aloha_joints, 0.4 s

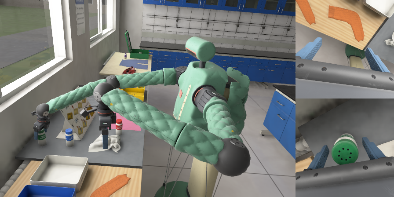R joints 83 8 -105 34 -93 66 53, 1119 -121 88, 23 -10 -97, -39 -92 0, 85. L joints 110 71 -95 113 100 -99 42, 675 443 435, 0 0 -100, 0 -100 0, 110. Torso joints 761. Base. Camera 673 1207 978, -20 -89 -42, -98 19 8
[1.916, 1.237, -1.663, 1.965, 1.752, -1.735, 0.739, 1.00, 1.456, 0.141, -1.835, 0.600, -1.616, 1.146, 0.924, 0.77, 0.761, 0.000, 0.000, 0.000]

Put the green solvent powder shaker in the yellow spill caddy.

[1.916, 1.236, -1.663, 1.965, 1.752, -1.735, 0.739, 1.00, 1.457, 0.150, -1.837, 0.615, -1.620, 1.138, 0.932, 0.41, 0.761, 0.000, 0.000, 0.000]
